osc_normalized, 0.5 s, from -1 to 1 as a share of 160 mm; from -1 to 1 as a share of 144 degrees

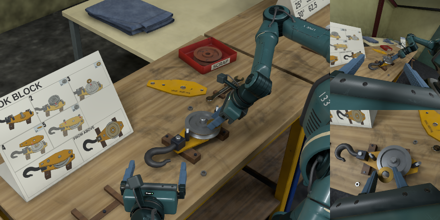R 422 -71 103, 57 3 -82, 7 -100 1, 43. L 438 320 261, 28 -96 -7, -95 -29 7, 110. Base. Camera 140 946 996, 31 -71 -63, -91 -40 0

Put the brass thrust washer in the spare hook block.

[0.246, -0.168, 0.059, 0.003, 0.000, 0.039, 0.41, 0.000, 0.000, 0.000, 0.000, 0.000, 0.000, -1.00, 0.000, 0.000, 0.000]
